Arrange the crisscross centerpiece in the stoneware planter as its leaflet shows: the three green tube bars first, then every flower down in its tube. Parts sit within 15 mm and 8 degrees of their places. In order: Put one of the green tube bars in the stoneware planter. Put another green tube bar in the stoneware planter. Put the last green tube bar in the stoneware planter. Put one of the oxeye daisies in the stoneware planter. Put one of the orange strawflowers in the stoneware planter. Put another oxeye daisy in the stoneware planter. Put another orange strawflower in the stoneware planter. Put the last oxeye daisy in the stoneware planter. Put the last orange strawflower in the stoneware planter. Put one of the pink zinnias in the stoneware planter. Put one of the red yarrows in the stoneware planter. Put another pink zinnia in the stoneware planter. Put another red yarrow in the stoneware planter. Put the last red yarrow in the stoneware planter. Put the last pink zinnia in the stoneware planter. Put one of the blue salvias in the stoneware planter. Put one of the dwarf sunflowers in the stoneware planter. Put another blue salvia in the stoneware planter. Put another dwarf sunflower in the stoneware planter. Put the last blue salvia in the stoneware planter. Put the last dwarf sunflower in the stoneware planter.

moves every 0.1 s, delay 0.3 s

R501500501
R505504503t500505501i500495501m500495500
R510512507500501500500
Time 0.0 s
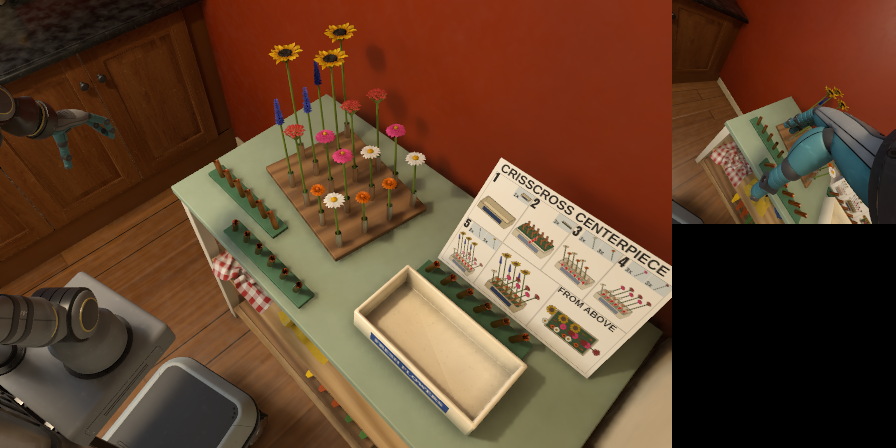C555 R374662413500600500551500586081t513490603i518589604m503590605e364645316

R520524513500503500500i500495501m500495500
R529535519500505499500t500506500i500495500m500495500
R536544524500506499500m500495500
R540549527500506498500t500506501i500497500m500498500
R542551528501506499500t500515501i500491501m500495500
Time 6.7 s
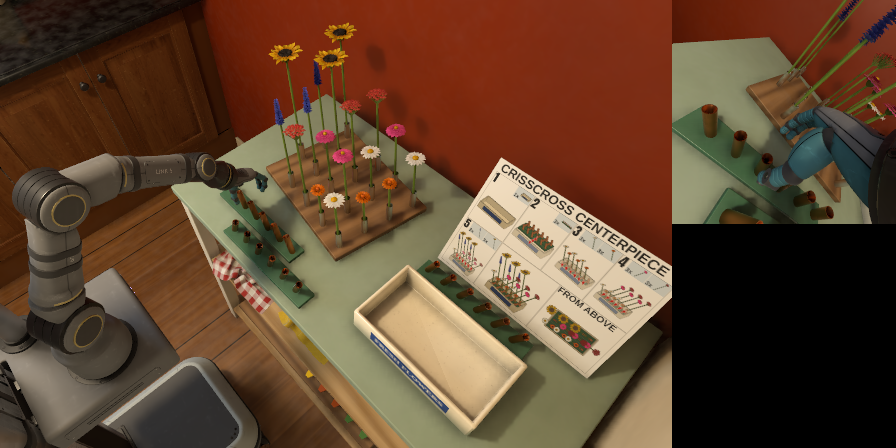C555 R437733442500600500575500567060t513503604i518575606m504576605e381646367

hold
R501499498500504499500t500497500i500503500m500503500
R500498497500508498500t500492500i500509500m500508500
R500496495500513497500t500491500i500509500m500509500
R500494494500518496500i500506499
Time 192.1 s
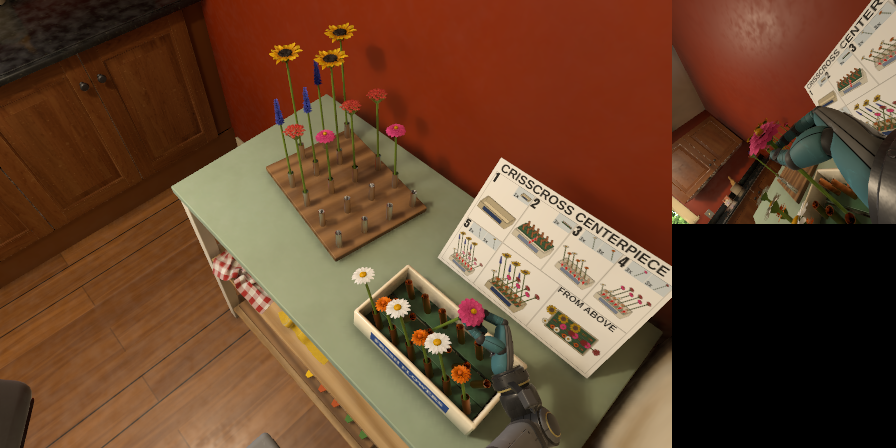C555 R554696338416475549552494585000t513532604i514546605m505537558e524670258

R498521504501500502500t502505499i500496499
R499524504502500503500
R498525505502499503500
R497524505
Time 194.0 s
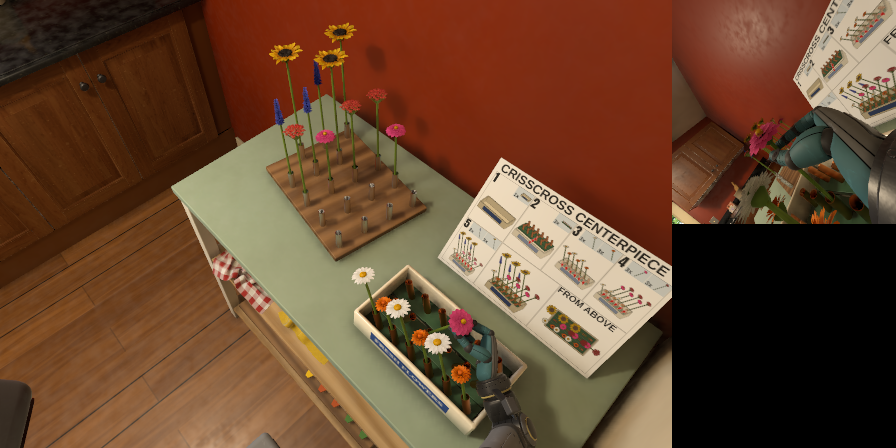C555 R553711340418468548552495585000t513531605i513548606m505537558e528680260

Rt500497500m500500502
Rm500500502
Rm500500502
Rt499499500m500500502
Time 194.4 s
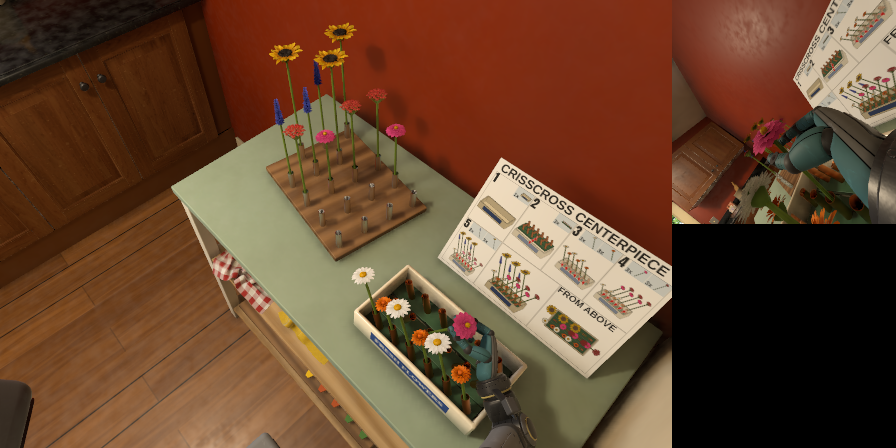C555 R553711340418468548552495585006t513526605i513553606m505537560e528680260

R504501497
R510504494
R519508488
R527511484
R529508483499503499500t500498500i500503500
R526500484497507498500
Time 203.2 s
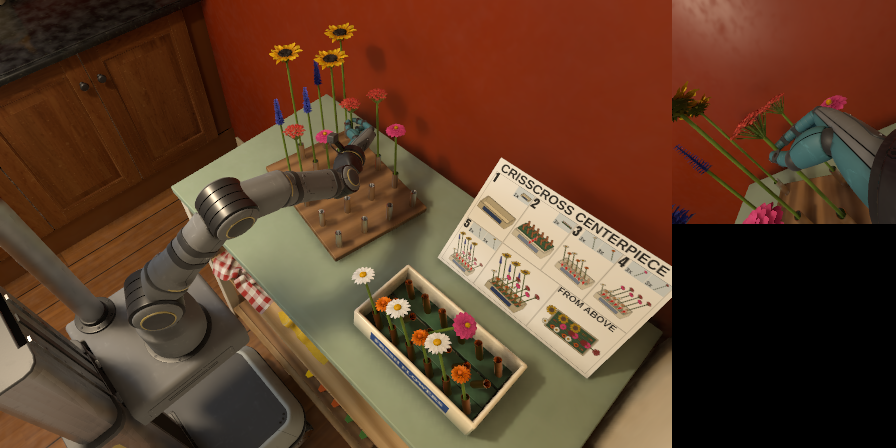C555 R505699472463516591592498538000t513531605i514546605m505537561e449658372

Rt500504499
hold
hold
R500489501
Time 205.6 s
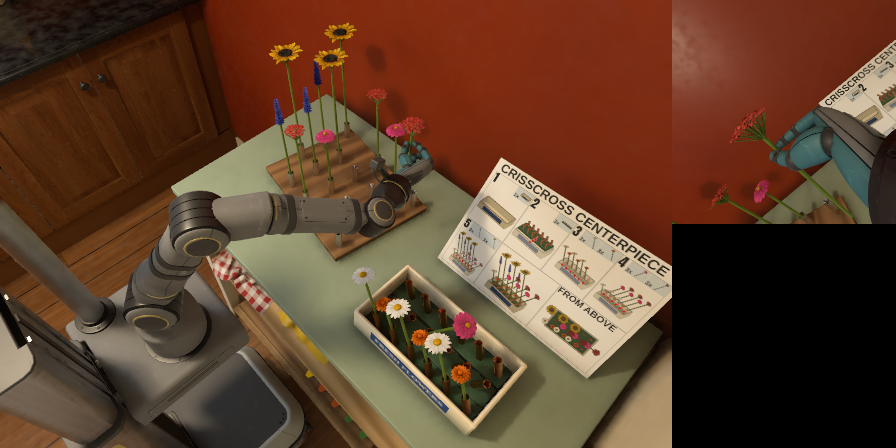C555 R537675424492510599600503507000t513531604i514545605m505537558e441649357

R532500433502512503500
R530501432502513503500
R529502431502514502500
R527503431502515502500t501505499
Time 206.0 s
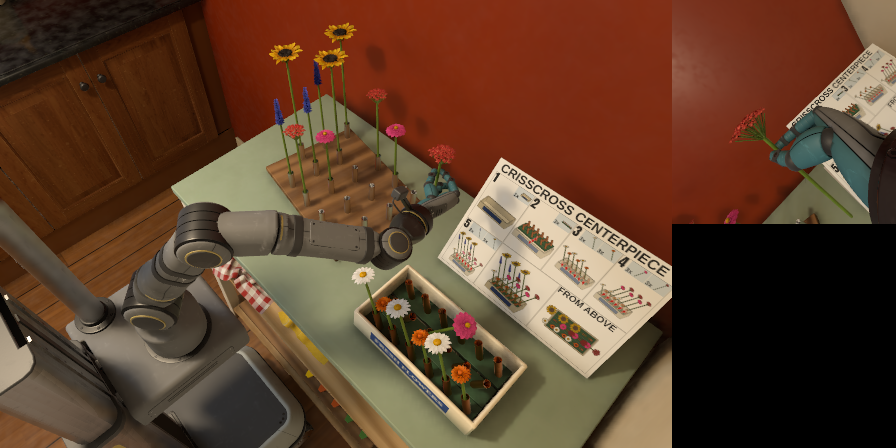C555 R548674403505508600600506495000t512531604i514545605m505537558e444651353

R526505431502515502500
R524505430502516503500
R523506429502516503500
R521507429503517503500
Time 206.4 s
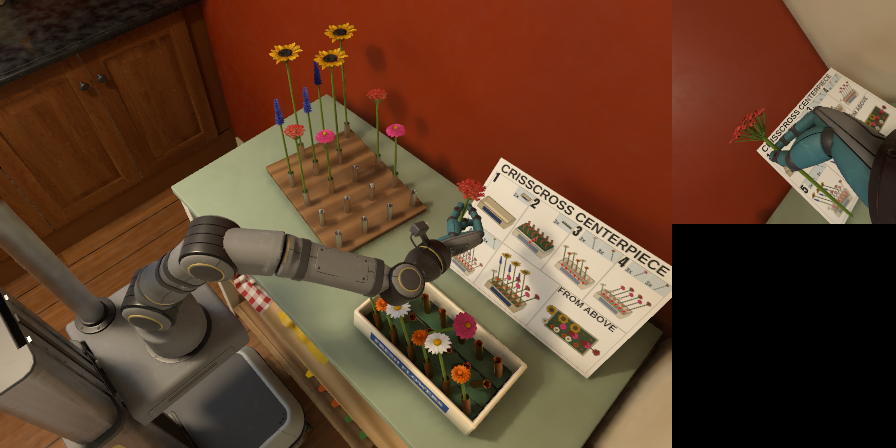C555 R558675381519506598598509481000t513531604i514545605m505537558e447653348

R519508429503517503500
R518509430503518503500
R517509429502518503500
R517511430502519503500
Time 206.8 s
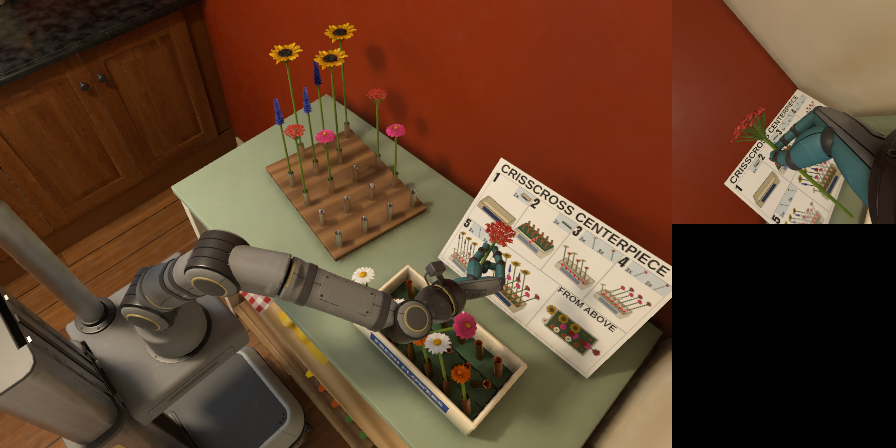C555 R566677359536504593593513464000t513531605i514546605m505537558e450656343

R517511430502519503500
R517512431503520503500
R516513435503520503500
R513513446503518503500
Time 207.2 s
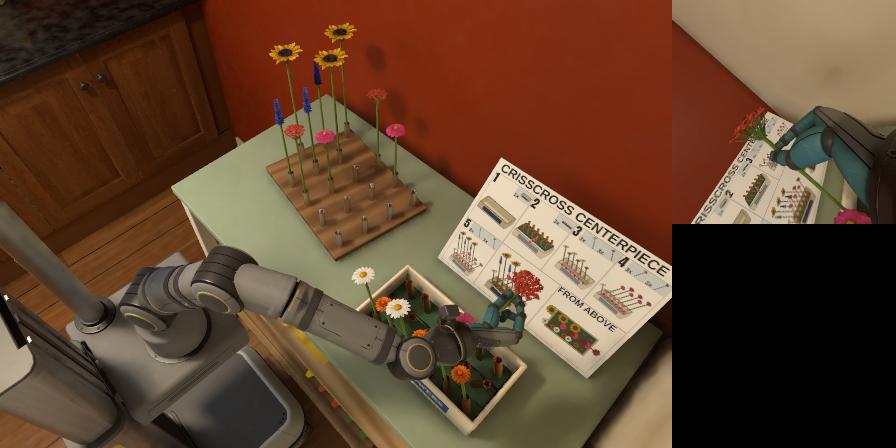C555 R572680336553504585583517447000t513531605i514546605m505537558e452660338

R509512461502515503500
R505509478
R502505490
R501502497500502500500
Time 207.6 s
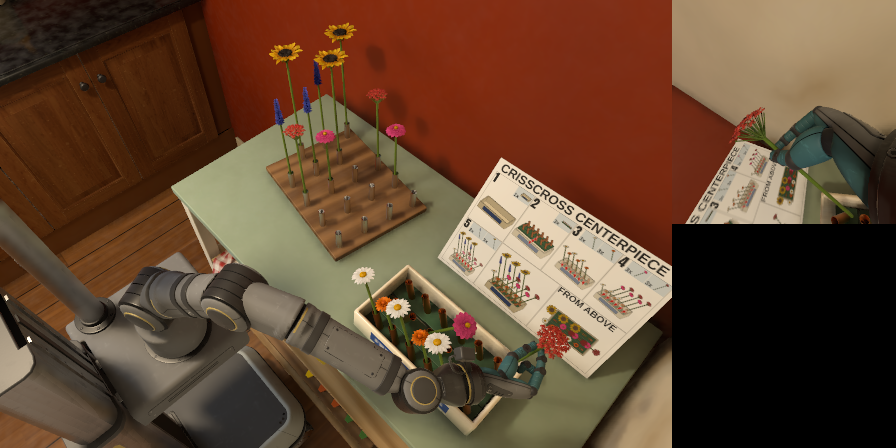C555 R577684318567503574572521434000t513531605i514546605m505537558e456666333

hold
hold
hold
R500501502501500502500
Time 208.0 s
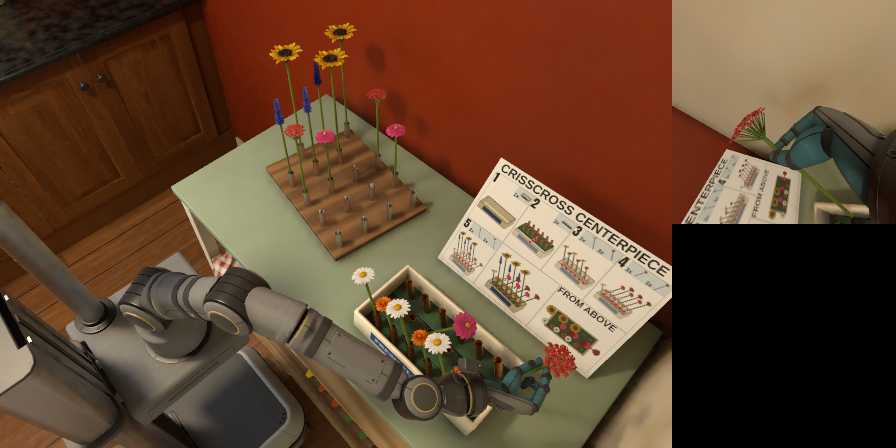C555 R578686311573504568566523428000t513531605i514546605m505537558e457668333

R500504503503500503500
R499507503504500504500
R499510503504500504500
R498513503
R498515504501500502500t502505498i500496499
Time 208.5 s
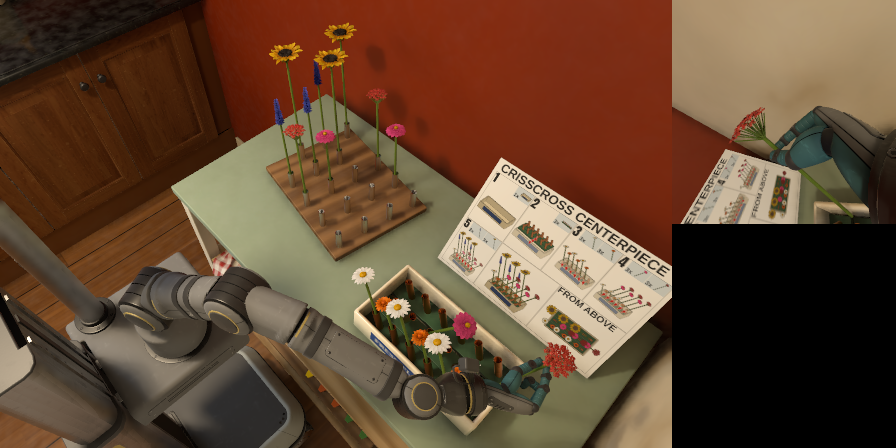C555 R578687312573504568565524428000t513531605i514546605m505537558e457667333

R498518504
R498520503501500502500
R500522501502500503500
R502522499504500504500
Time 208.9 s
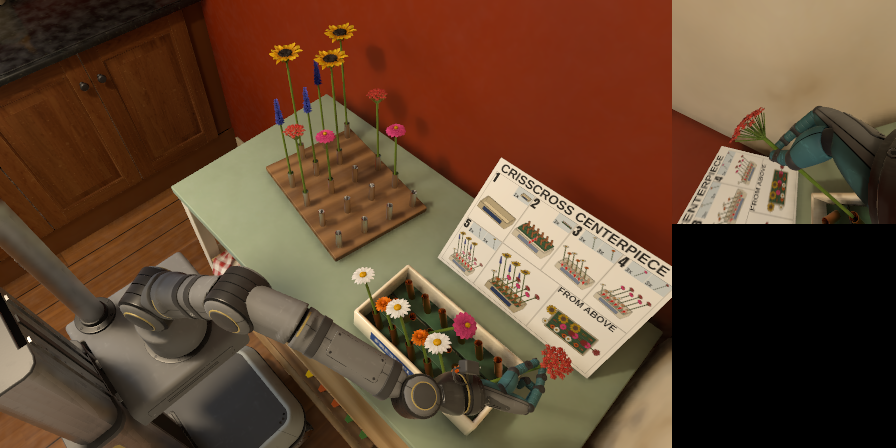C555 R578690312573504568565529429000t513531605i514546605m505537558e457667333

R503522498505500505500
R502522498505500504500
R501517499503500503500
hold
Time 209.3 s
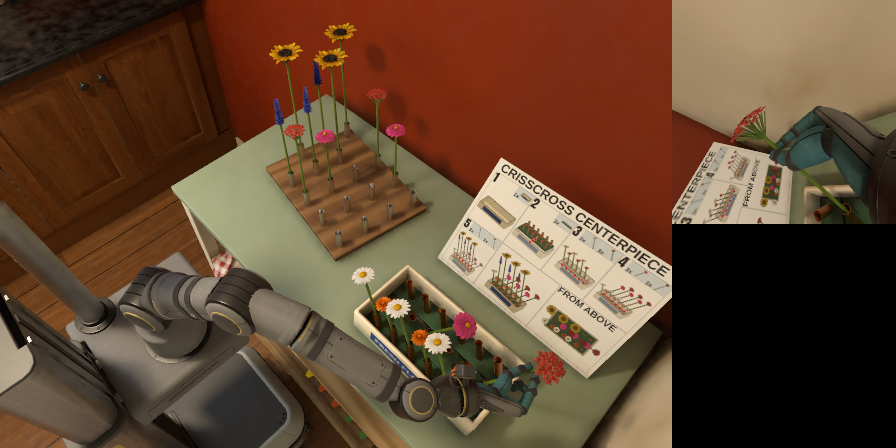C555 R577696313573505568564531430000t513532604i514546606m505537558e457669333

hold
hold
hold
hold
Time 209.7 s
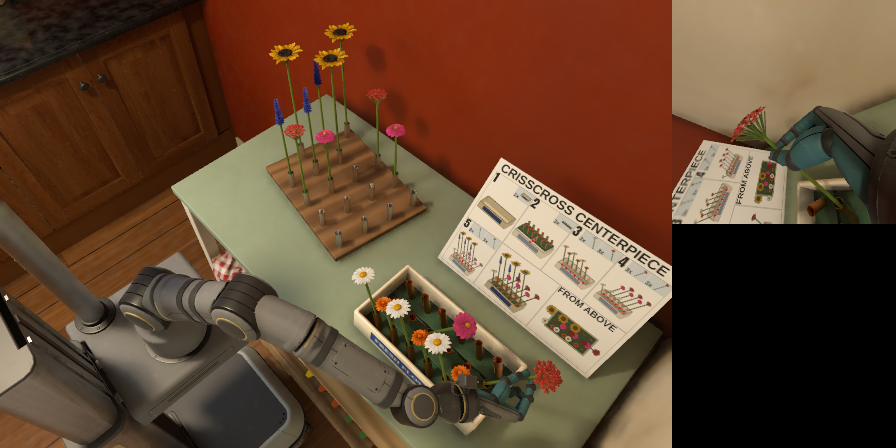C555 R578703312573504569563537431000t513532604i514546606m505537558e459671332

R500499501
R500499502
hold
Rt501504499
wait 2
Rt500502499i500497499
Rt500501500i500501500
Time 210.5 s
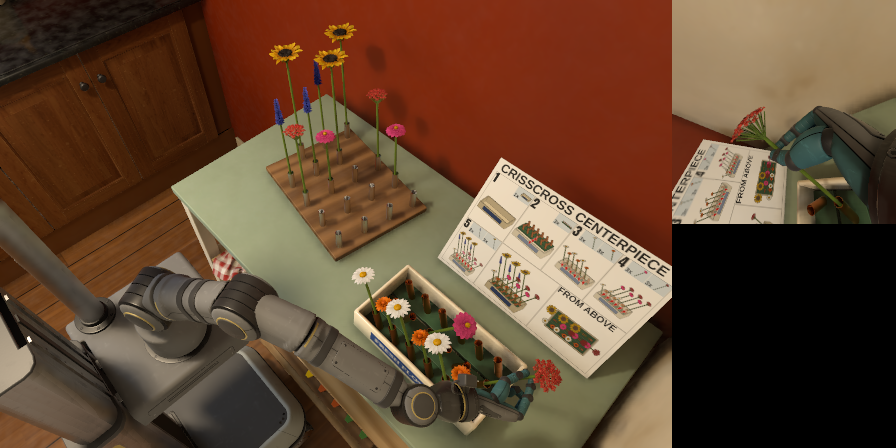C555 R578703313573505569562537431000t513532604i514546606m505537558e459671332

Rt500499500
Rt501499500i500502500
Rt501498500i500502500
Rt500497500i499503500
Rt500495500i499506500m500500502
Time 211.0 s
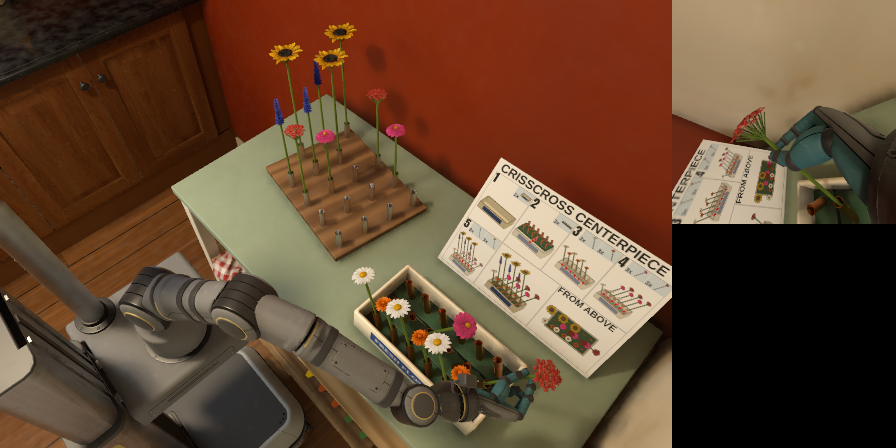C555 R578703313573505569562537431000t513531604i513547606m505537558e459671332

Rm500499503
hold
Rt500499500i500501500m500500502
R497499497m500500502
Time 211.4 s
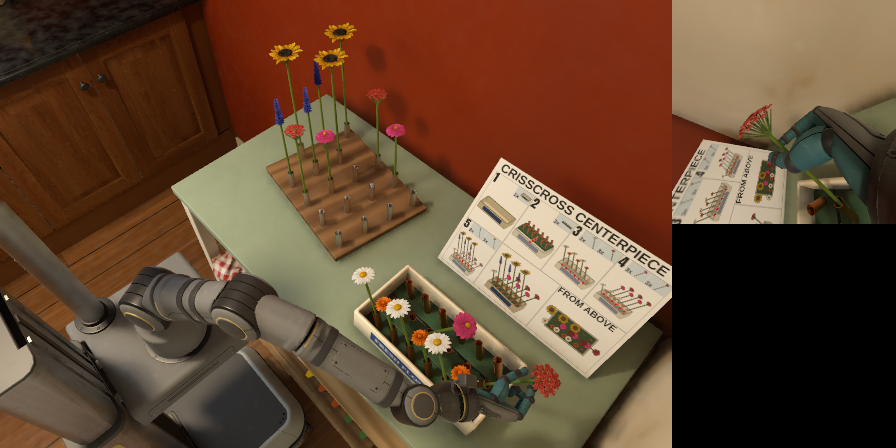C555 R578703313573505569562537431003t513528604i513550606m505537558e459671332

R491499492
R483499485m500500501
R476500479
R475499482500498500500t500497500i500503499
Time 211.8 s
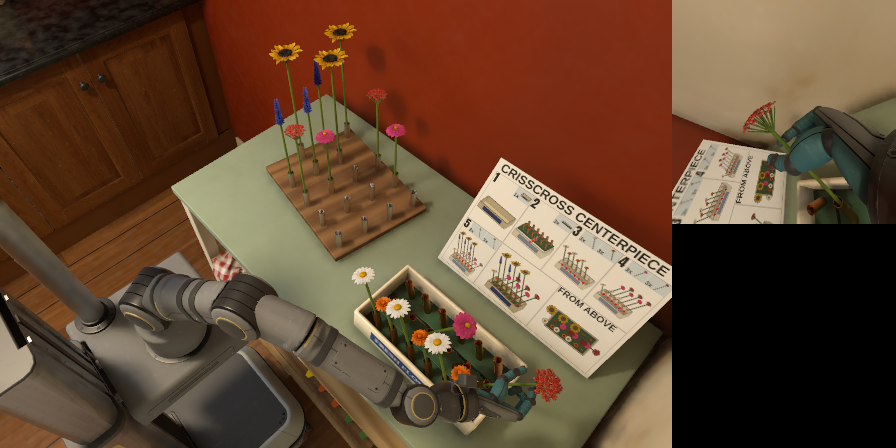C555 R578703312573505569562537431007t513525604i513554606m506536562e459671332

R479497491499495498500
R483493510498491497500i500502500
R485488532497486495500
R484483550496483494500
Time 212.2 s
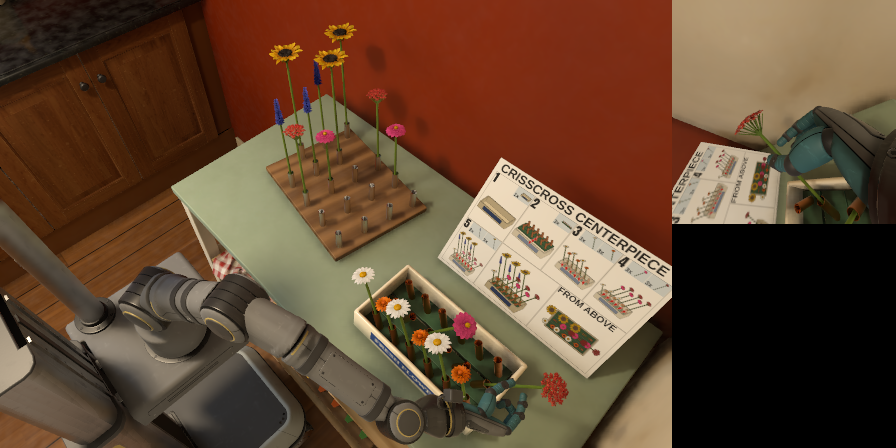C555 R571703306572504569563537432009t513524604i513555605m506536562e456668330

R484480561496482493500
R484479567496482493500
R485478569496482494500
R486479569496483494500
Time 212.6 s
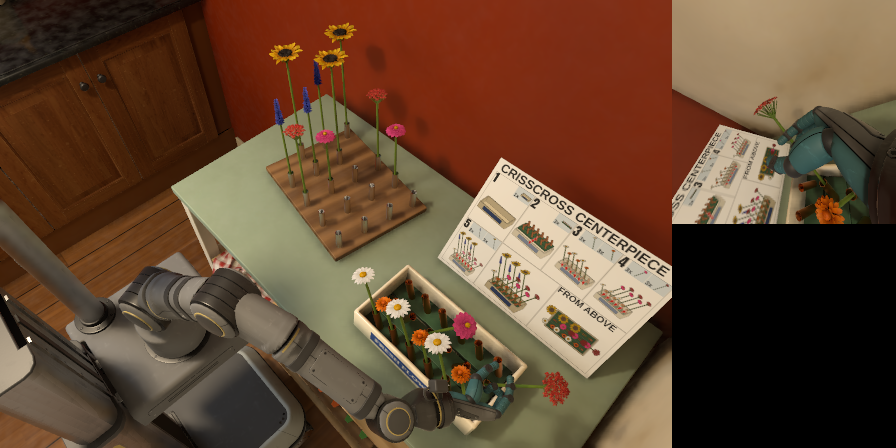C555 R565699316562503578574531440011t513523604i513556605m506536562e453664330

R486479570496483494500
R487481570496484494500
R487482571496484494500
R487485571496484495500
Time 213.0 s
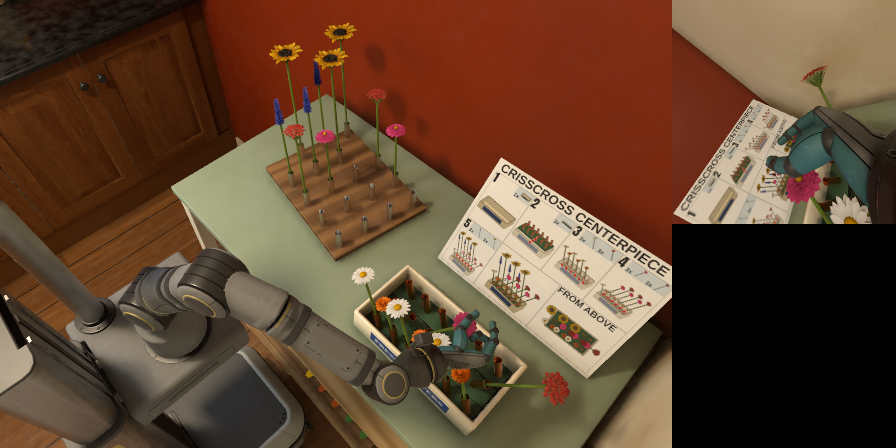C555 R560692337547503588585524454011t513523604i513556605m506536562e449658335

R486488572497484495500
R486492572497485495500
R486496572497485495500
R487499572497486495500
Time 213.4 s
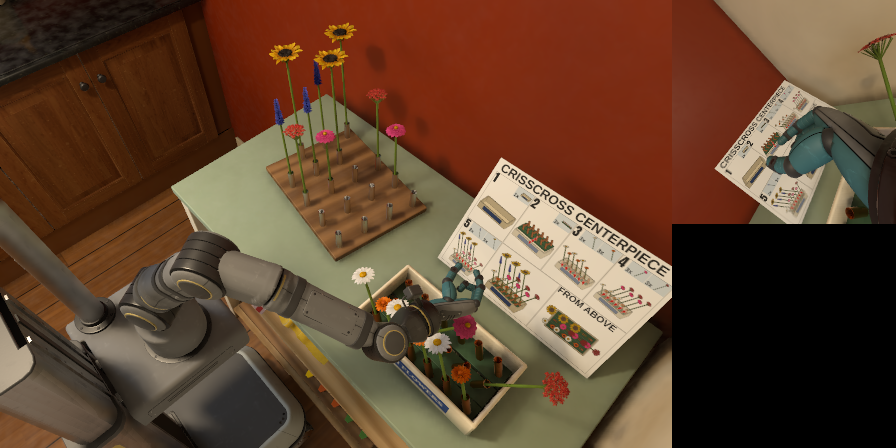C555 R555687360531505595593516468011t513523604i513556605m506536562e446654341

R487503573497486495500
R487507573497487495500
R486511572497488495500
R486516571497489495500
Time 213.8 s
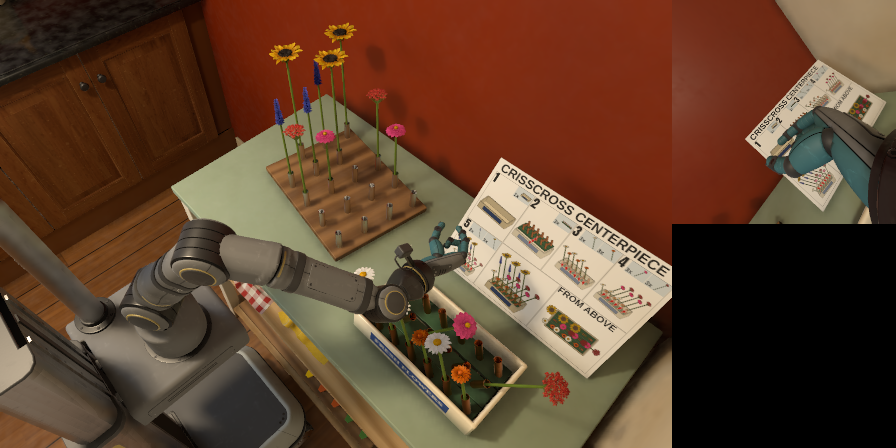C555 R551686380518506598598511481011t513523604i513556605m506536562e445652346

R487519570497489496500
R487522570497489496500
R488524569498490497500
R487526568498490496500
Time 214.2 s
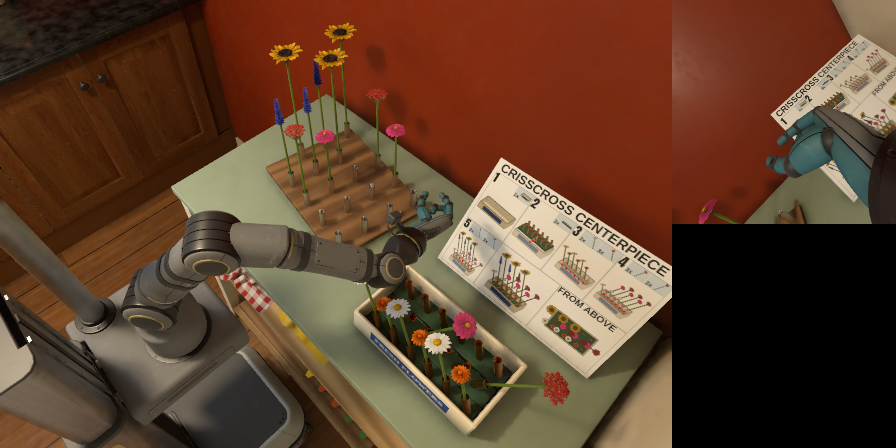C555 R546689405504509600600504496011t513523604i513556605m506536562e447653350

R487526568498490496500
R487526567497490496500
R487525567497491496500
R488522561498492497500
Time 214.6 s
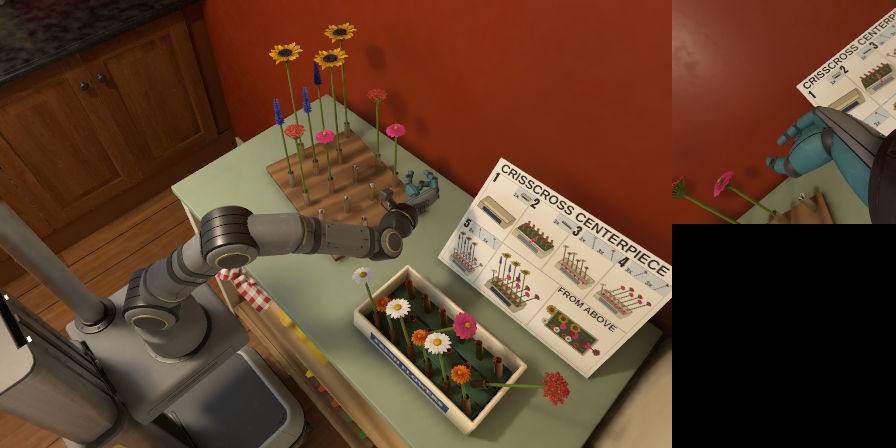C555 R541697427492511599600500508011t513523604i513556605m506536562e452658356

R490518551498493497500
R493512535499495498500
R496506520
hold
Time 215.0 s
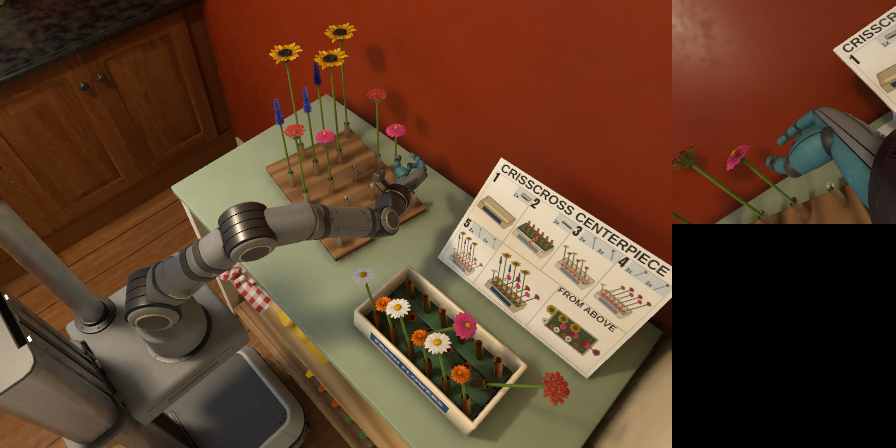C555 R537705448483515597598496518011t513523604i513556605m506536562e457665364

hold
hold
hold
hold
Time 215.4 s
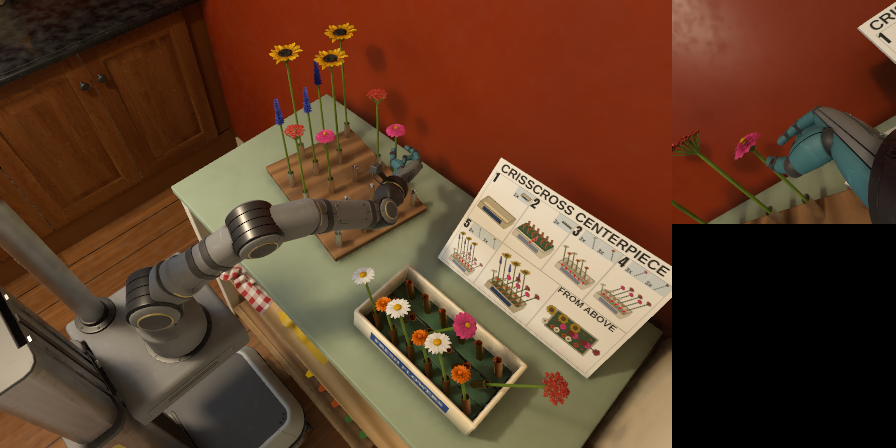C555 R535707455480516597598495521011t513523604i513556605m506536562e459669368

hold
R501500498
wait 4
R498500507
R497501515
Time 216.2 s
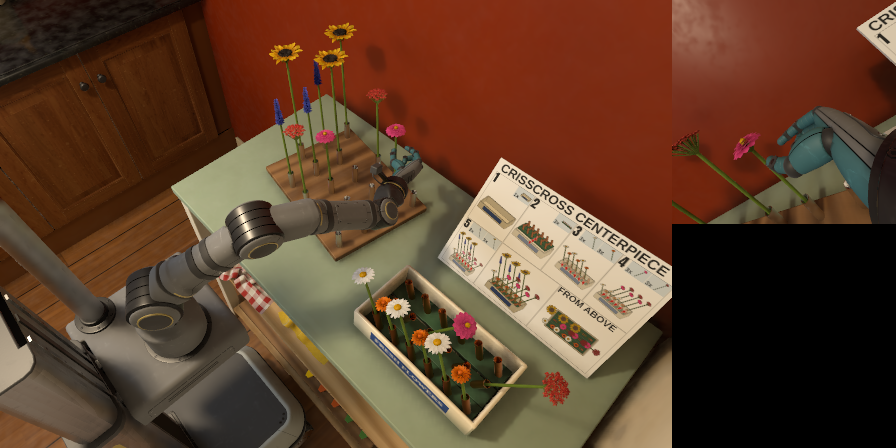C555 R536707454480516597598495521011t513523604i513556605m506536562e459669368

R496502522
R496502524
R495502523
R496502520
R497501514
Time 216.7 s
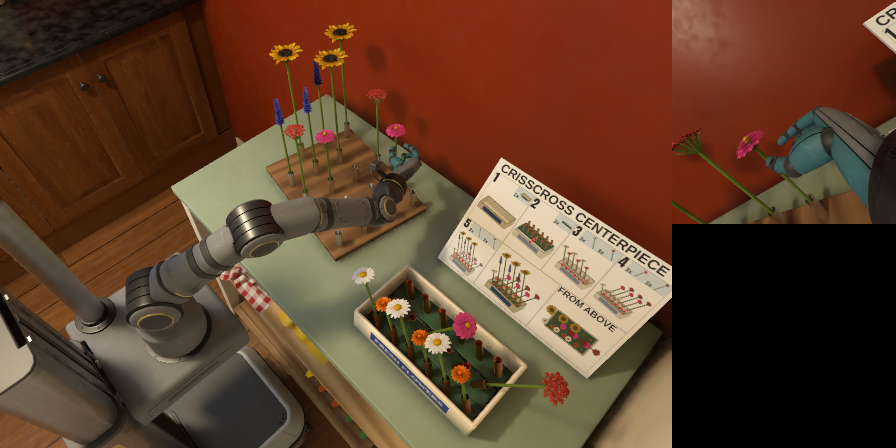C555 R535708458480516597598495521011t513523604i513556605m506536562e459670369

R498500508
hold
Rt500502500i500497500
R500500500t500504500i500495500
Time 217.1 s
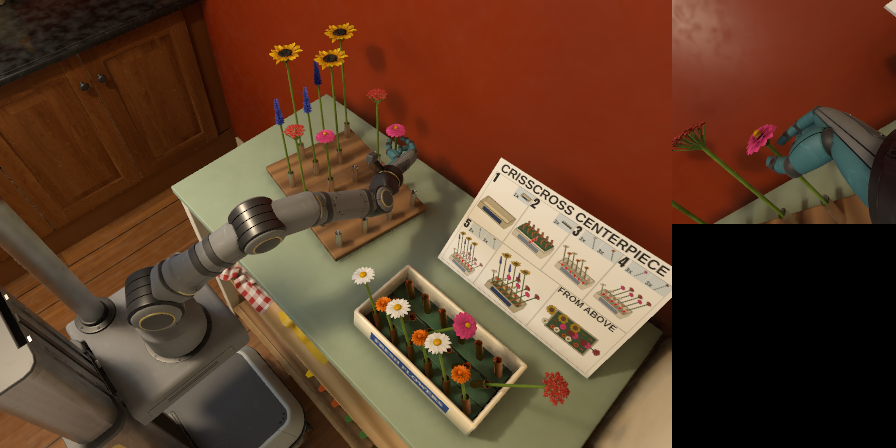C555 R534708465480516597598495521011t513523604i513556605m506536562e460672372

Ri500495500
Rt499504500i500495500
Rt500503500i501495500
Rt500503500
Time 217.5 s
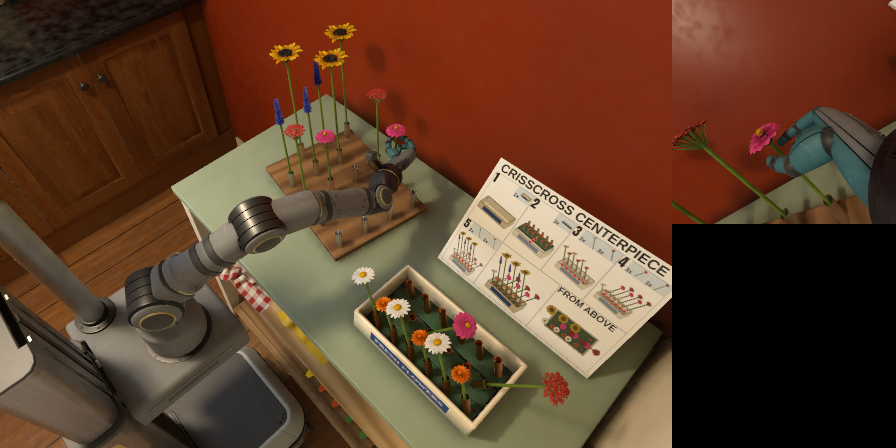C555 R533708465480516597598495521008t513524604i513554605m506536562e460672373

Rt500503500i500497500
Rt500504500
Rt500502500i500496499
Rt500503499i501494498m500500498
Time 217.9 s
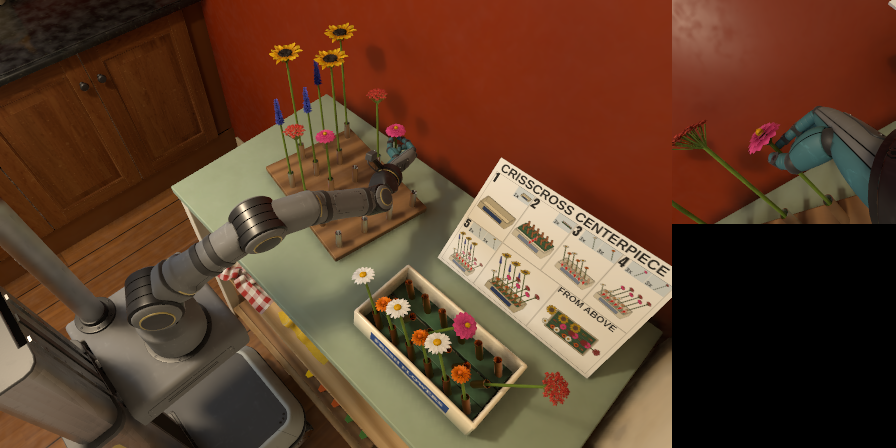C555 R533709465480516597598495521001t513528604i514548606m506536562e460672373

R500499500t500503499m500500497
R500495500t500504499
R499491501m500500498
R499487501m500500498
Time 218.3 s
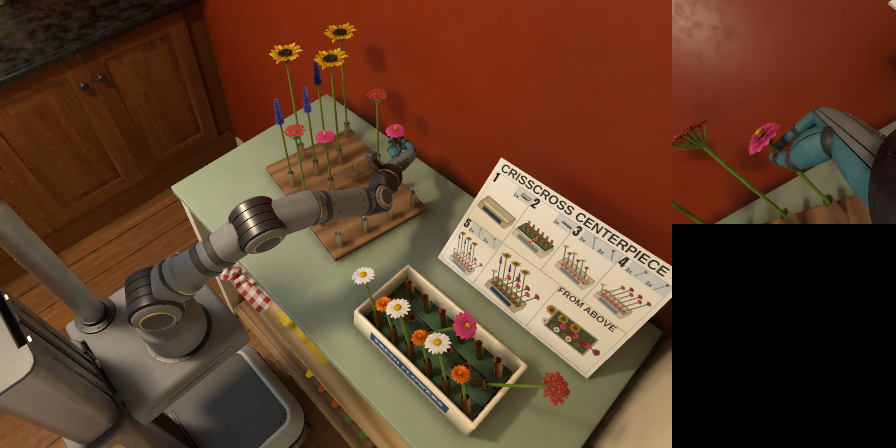C555 R533709465480516597598495521000t513530604i514546605m506536562e460672373

R499486501
hold
hold
R500498500
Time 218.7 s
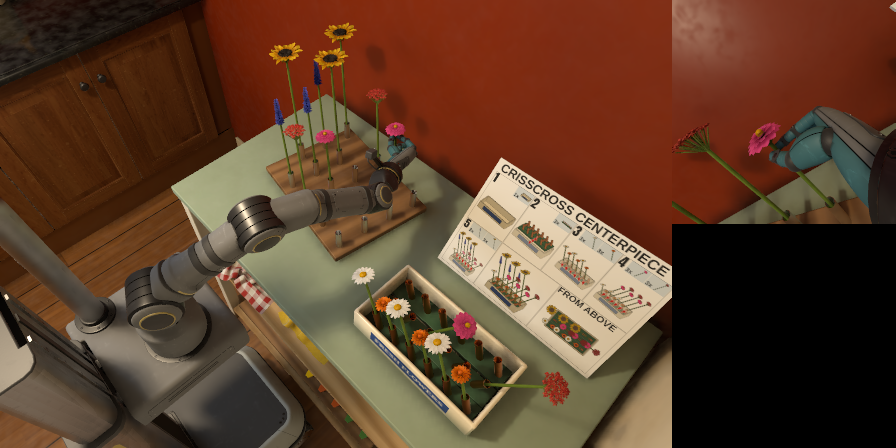C555 R533707466480516597598495521000t513530604i514545605m506536559e459671373

hold
hold
R499489501
R498477502
R497464504
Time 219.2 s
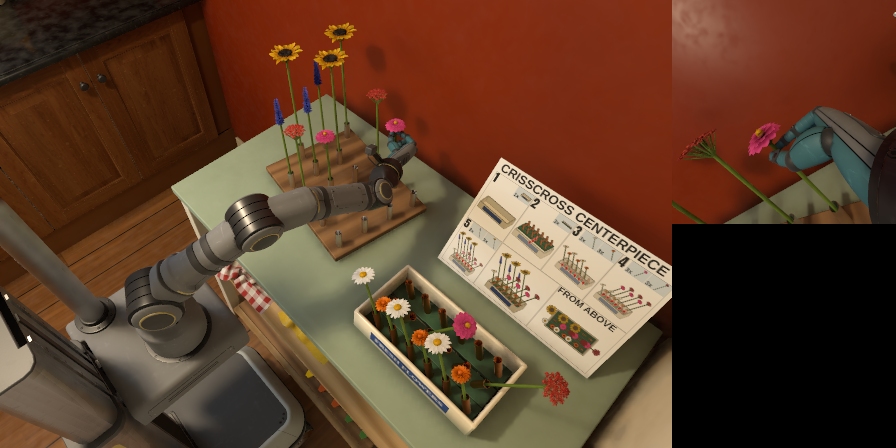C555 R533704466480516597598495521000t513530604i514545605m506536558e458670373

R497458504
R499464502501502501500
R502473496501504501500
R508481484502506502500
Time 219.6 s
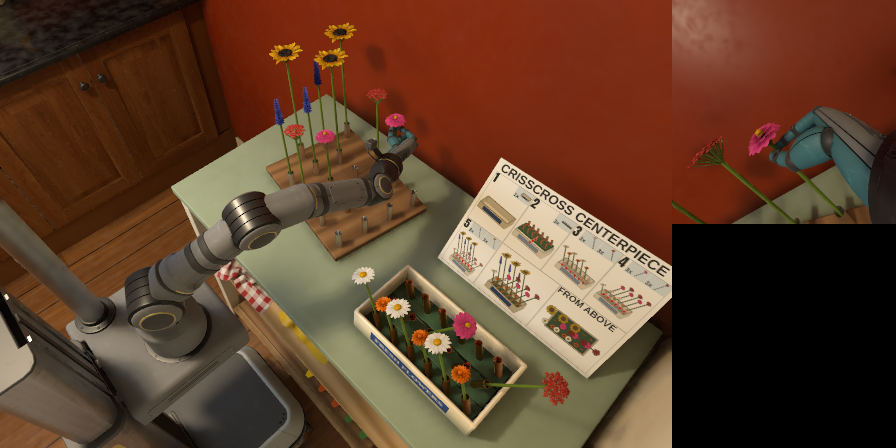C555 R533699466480516597598495521000t513530604i514545605m506536558e457668372

R516486469502508502500
R525487454503509503500
R531489443502508503500t501504499i500497500
R534490437502507502500
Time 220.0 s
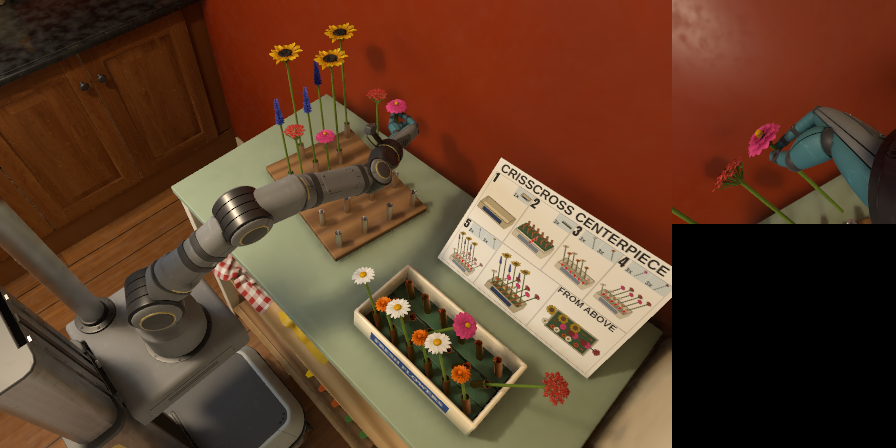C555 R533689466483515597598496518000t513530604i514545605m506536558e454664372

R536490434501506501500
R537491433502505501500t501505499i501494498
R537491433501504501500
R536493433501503501500
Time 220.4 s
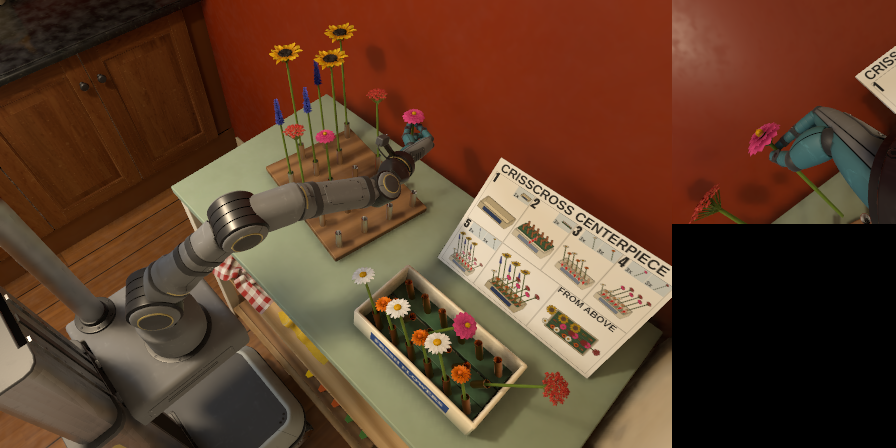C555 R542685450491512599600499509000t513531604i513546606m506536558e453661366

R535493433501504501500
R534495432502504502500
R532495431502505502500
R529496430502506502500
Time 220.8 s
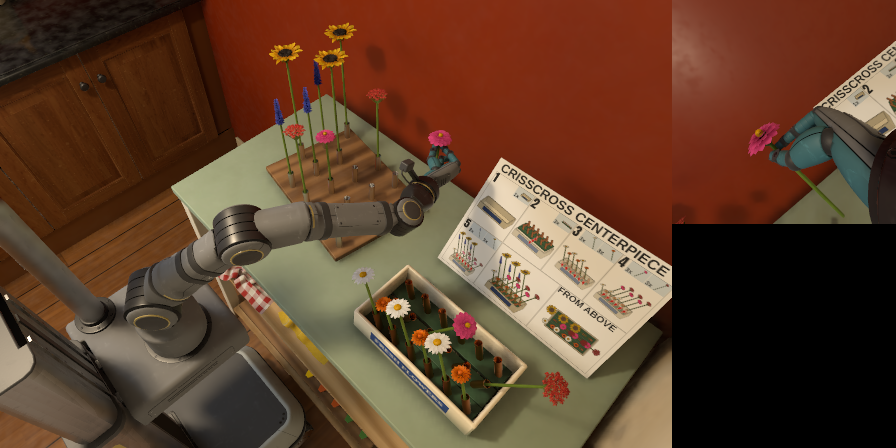C555 R553683429496511599600499504000t513531605i514545606m506536558e456663360

R526496429502507502500
R523498428502508502500
R520498427503509502500
R516500426503510503500
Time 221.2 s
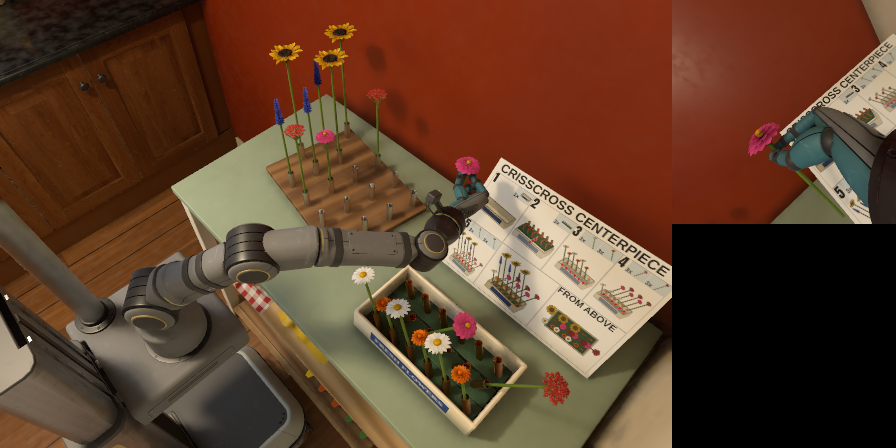C555 R564681408501509600600501499000t513531605i514545606m506536558e460667353

R512502426503512503500
R508503425503513503500
R504505425504514504500
R499506425504515504500
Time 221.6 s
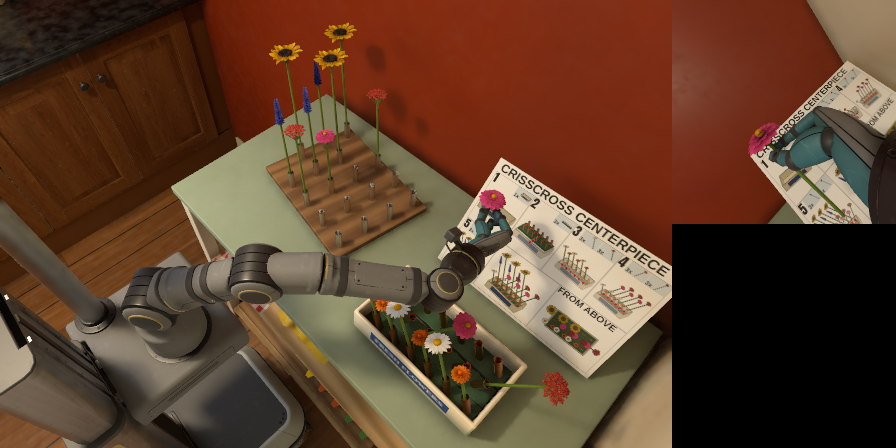C555 R570680388508507599600504492000t513531605i514545606m506536558e463672346

R495507425504516505500
R492508426504517505500
R490510426505518505500
R490511427505519505500
